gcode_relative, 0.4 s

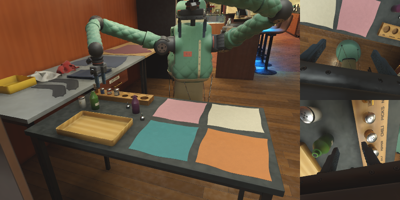R 610 -615 128, 0 0 -100, -96 29 0, 54. L 678 -79 403, 0 0 -100, -29 -96 0, 110. Base. Camera 1753 -198 525, -91 -9 -41, -8 100 -5

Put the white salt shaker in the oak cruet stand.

T1 G91 G1 X31.3 Y-55.7 Z2.5
